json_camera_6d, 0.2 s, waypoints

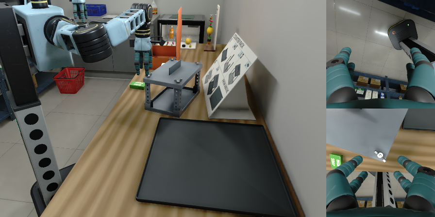R -80 -167 1020, 0 88 48, -9 48 -87, 67, tips 20 -42 130, 19 41 130, -19 37 131, -19 -37 131. L -468 -515 1395, 0 87 49, 14 48 -86, 112, tips 19 66 131, 19 -66 131, -19 -66 131, -19 66 131. Base. Camera 1404, 0 -87 -49
{"right": {"position": [-0.080, -0.167, 1.020], "rotation": [0.996, 0.039, -0.077, -0.087, 0.482, -0.872], "gripper": 0.067, "thumb": [0.020, -0.042, 0.130], "index": [0.019, 0.041, 0.130], "middle": [-0.019, 0.037, 0.131], "ring": [-0.019, -0.037, 0.131]}, "left": {"position": [-0.468, -0.515, 1.395], "rotation": [0.991, -0.065, 0.119, 0.136, 0.484, -0.864], "gripper": 0.112, "thumb": [0.019, 0.066, 0.131], "index": [0.019, -0.066, 0.131], "middle": [-0.019, -0.066, 0.131], "ring": [-0.019, 0.066, 0.131]}, "base": [0.000, 0.000, 0.000]}

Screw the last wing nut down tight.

{"right": {"position": [-0.080, -0.197, 0.992], "rotation": [1.000, -0.003, 0.001, 0.002, 0.482, -0.876], "gripper": 0.061, "thumb": [0.019, -0.039, 0.131], "index": [0.019, 0.038, 0.131], "middle": [-0.019, 0.038, 0.131], "ring": [-0.019, -0.038, 0.131]}, "left": {"position": [-0.468, -0.516, 1.395], "rotation": [0.991, -0.066, 0.119, 0.136, 0.484, -0.864], "gripper": 0.112, "thumb": [0.019, 0.066, 0.131], "index": [0.019, -0.066, 0.131], "middle": [-0.019, -0.066, 0.131], "ring": [-0.019, 0.066, 0.131]}, "base": [0.000, 0.000, 0.000]}
